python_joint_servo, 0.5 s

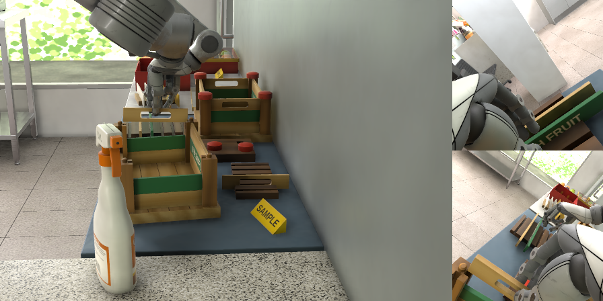R joints 46 47 -77 121 63 -42 -5, 448 -31 962, -8 7 -99, 7 100 6, 2, tips 17 41 134, 26 59 135, 6 59 135, -11 47 60. L joints 63 37 -106 45 -65 94 7, 518 311 877, -17 2 -99, 98 -14 -17, 13, tips 16 -36 134, 25 -65 136, 7 -65 135, -11 -44 71. Torso joints 910. Base. Camera 229 -1400 1336, 26 91 -33, 96 -27 1
right.servo_j([0.811, 0.828, -1.342, 2.117, 1.094, -0.730, -0.095])
right.gripper.move(0.002)
right.move_thumb(0.017, 0.041, 0.134)
right.move_index(0.026, 0.059, 0.135)
right.move_middle(0.006, 0.059, 0.135)
right.move_ring(-0.011, 0.047, 0.060)
left.servo_j([1.100, 0.642, -1.843, 0.784, -1.141, 1.644, 0.116])
left.gripper.move(0.013)
left.move_thumb(0.016, -0.036, 0.134)
left.move_index(0.025, -0.065, 0.136)
left.move_middle(0.007, -0.065, 0.135)
left.move_ring(-0.011, -0.044, 0.071)
torso.move(0.910)
base.move(0.000, 0.000, 0.000)

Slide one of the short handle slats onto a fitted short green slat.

right.servo_j([0.760, 0.816, -1.343, 2.122, 0.954, -0.731, -0.064])
right.gripper.move(0.000)
right.move_thumb(0.017, 0.058, 0.128)
right.move_index(0.024, 0.050, 0.132)
right.move_middle(0.006, 0.052, 0.131)
left.servo_j([1.099, 0.641, -1.843, 0.783, -1.141, 1.645, 0.115])
left.gripper.move(0.014)
left.move_thumb(0.016, -0.035, 0.134)
